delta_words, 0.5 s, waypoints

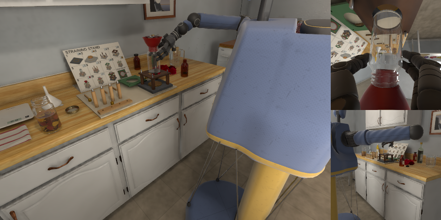R -82 280 1161, -73 53 -43, 50 -1 -87, 77, tips 0 -51 176, 15 49 178, -15 48 178. Base. Camera 1426, -1 52 86, 100 2 0

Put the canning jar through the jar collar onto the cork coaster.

R down 11 near 1 tipaway 0 close 15t500537491i500469494m500469494
